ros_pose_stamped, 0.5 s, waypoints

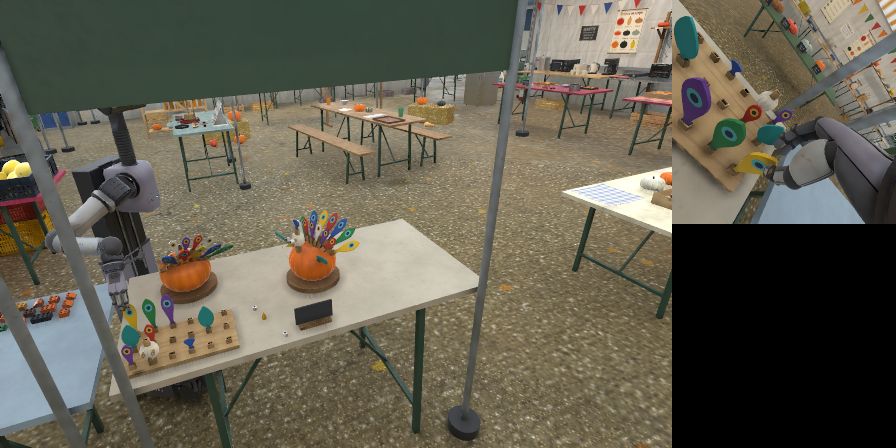R 338 -576 157, 0 0 -100, 49 -87 0, 24, tips 13 21 105, 19 57 105, 5 58 105, -9 34 55. Base. Camera 1239 -1516 936, -16 89 -43, 99 15 -5
pose: {position: {x: 0.3376, y: -0.5763, z: 0.1569}, orientation: {x: -0.967, y: -0.253, z: 0.001, w: 0.001}}
gripper: {position: 0.0238}
thumb: {thumb_x: 0.0125, thumb_y: 0.0212, thumb_z: 0.1047}
index: {index_x: 0.0194, index_y: 0.0574, index_z: 0.1054}
middle: {middle_x: 0.0049, middle_y: 0.0579, middle_z: 0.1051}
ring: {ring_x: -0.0087, ring_y: 0.0336, ring_z: 0.0554}
base: {forward: 0.0000, left: 0.0000, turn_left: 0.000}

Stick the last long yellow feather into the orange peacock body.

pose: {position: {x: 0.3384, y: -0.5760, z: 0.1292}, orientation: {x: -0.967, y: -0.254, z: 0.000, w: 0.001}}
gripper: {position: 0.0056}
thumb: {thumb_x: 0.0126, thumb_y: 0.0305, thumb_z: 0.1047}
index: {index_x: 0.0195, index_y: 0.0476, index_z: 0.1054}
middle: {middle_x: 0.0049, middle_y: 0.0480, middle_z: 0.1052}
base: {forward: -0.0004, left: 0.0002, turn_left: 0.000}
